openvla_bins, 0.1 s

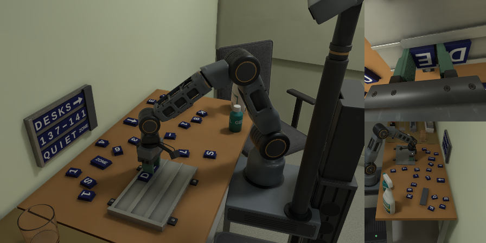R -108 163 1067, 0 87 49, -37 45 -81, 38. Base. Camera 690, 0 -87 -49

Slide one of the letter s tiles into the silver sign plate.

129 124 126 128 128 128 103 128 128 128
